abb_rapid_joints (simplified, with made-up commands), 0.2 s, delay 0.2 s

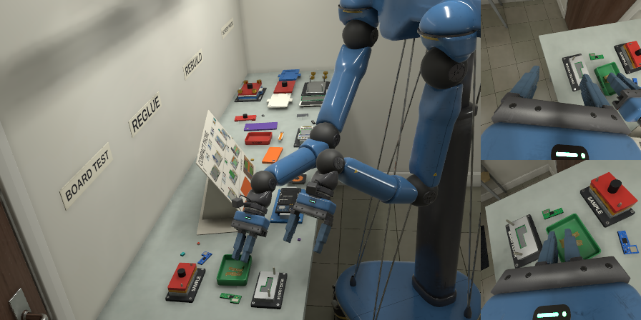R joints -30 33 61 13 -46 162, 679 179 59, 56 52 -64, 69 -73 1, 18. L joints -2 2 125 -25 -88 -151, 534 296 141, 58 41 -71, 58 -82 0, 80. Torso joints 635. Base. Camera 899 1255 937, -21 -86 -46, -95 29 -12
T_ROB_R: MoveAbsJ [-30.5,33.2,61.1,13.3,-45.7,161.9], v10, fine, tool0;
T_ROB_R: g_MoveTo 17.6;
T_ROB_L: MoveAbsJ [-1.8,1.8,125.1,-25.2,-88.5,-151.0], v10, fine, tool0;
T_ROB_L: g_MoveTo 80.1;
Set_torso [634.9];
Set_base [0.0,0.0,0.0];

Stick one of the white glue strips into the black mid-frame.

T_ROB_R: MoveAbsJ [-30.0,23.9,81.2,10.0,-48.2,149.7], v500, fine, tool0;
T_ROB_R: g_MoveTo 25.6;
Set_base [0.0,-0.1,0.0];
